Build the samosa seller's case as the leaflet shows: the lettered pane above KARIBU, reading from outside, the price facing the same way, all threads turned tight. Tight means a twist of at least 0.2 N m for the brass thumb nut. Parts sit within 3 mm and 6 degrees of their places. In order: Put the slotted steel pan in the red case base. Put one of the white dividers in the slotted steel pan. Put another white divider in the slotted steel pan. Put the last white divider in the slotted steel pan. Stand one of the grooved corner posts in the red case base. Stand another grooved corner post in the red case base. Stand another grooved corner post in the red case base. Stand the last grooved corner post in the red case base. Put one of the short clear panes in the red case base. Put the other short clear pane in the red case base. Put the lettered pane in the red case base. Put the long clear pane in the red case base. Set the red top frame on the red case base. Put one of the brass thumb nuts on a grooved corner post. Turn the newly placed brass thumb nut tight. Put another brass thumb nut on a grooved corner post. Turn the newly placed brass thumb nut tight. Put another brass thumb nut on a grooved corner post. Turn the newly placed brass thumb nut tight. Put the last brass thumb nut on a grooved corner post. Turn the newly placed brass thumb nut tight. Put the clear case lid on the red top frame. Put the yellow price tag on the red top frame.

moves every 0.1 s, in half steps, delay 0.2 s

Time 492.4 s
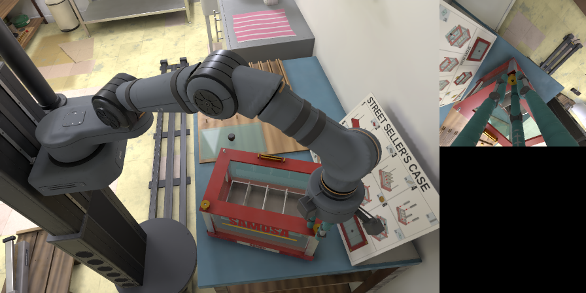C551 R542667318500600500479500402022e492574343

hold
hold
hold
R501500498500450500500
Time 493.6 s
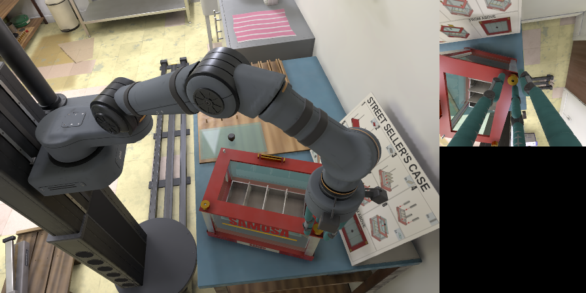C551 R542667318500600499580500440036e492571340

R498500499501382498500
R500500500501382498500
R499500502500382500500
R500500500500380500500
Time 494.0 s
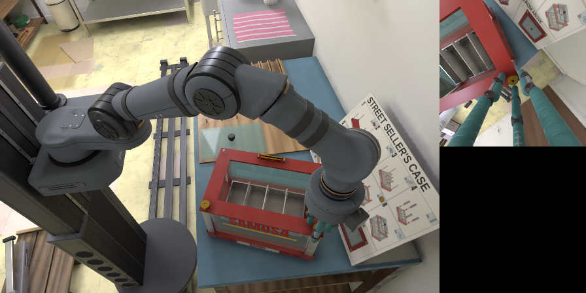C551 R542667318500600500599500513036e492570338

R500500500501380498500
R500500500503382500500
R500500500502382501500
R500500500500382500500
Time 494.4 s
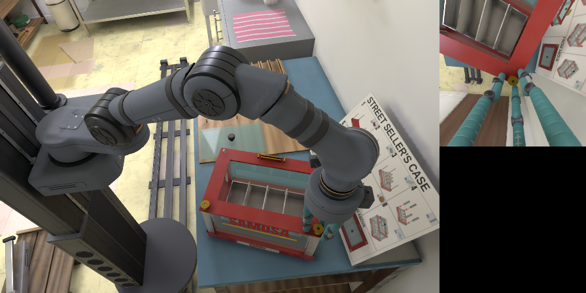C551 R542667318500600500542500591036e491568336

R500500500501380498500
R500500500501380498500
R500500500500380500500
R500500500500380500500
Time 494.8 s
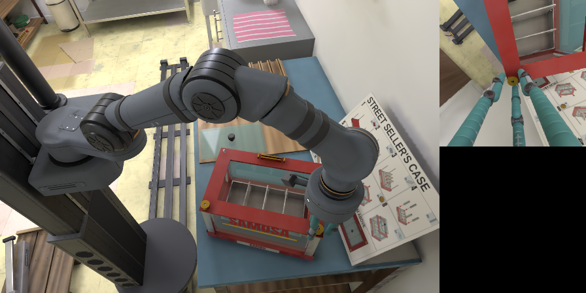C551 R542667318500600500467500594036e491568335

R500500500502382501500
R500500500502382501500
R500500500501382498500
R500500500501382498500
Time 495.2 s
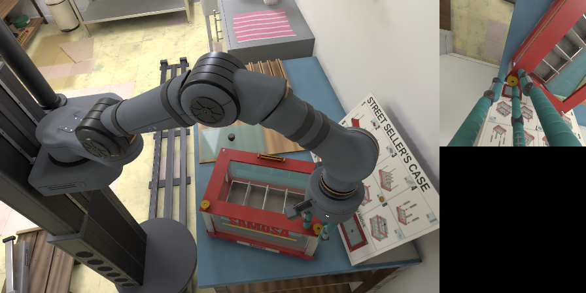C551 R542667318500600500406500534036e491569333

R500500500500388500463
R500500500500430500500
R500500500500474500500
hold
